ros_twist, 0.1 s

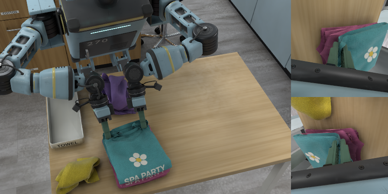R 548 -134 840, 54 2 -84, -84 -1 -54, 6. L 549 10 843, 55 0 -83, 81 -23 54, 9. Base. Camera 1235 -242 1828, -62 23 -75, 34 94 1

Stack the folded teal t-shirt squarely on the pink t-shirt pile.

right_twist: {linear: {x: -0.004, y: -0.005, z: 0.006}, angular: {x: -0.01, y: 0.39, z: 0.00}}
right_gripper: {position: 0.026}
left_twist: {linear: {x: -0.011, y: 0.001, z: 0.011}, angular: {x: -0.01, y: 0.46, z: -0.06}}
left_gripper: {position: 0.006}
cmd_vel: {linear: {x: 0.000, y: 0.000}, angular: {z: 0.00}}
